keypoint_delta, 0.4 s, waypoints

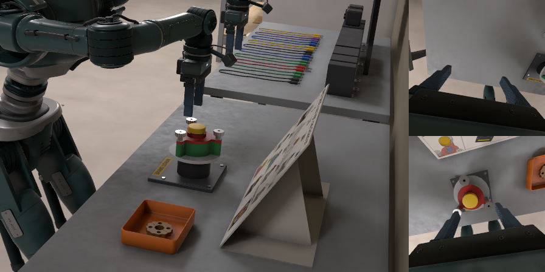R 15 528 1534, 0 100 0, -26 0 -97, 79. L 125 479 1923, 0 100 0, -27 0 -96, 110. Base. Camera 1540, 3 37 93, 100 -8 0

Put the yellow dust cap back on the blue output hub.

R444468438501500504499500495 L500500499 B500500500
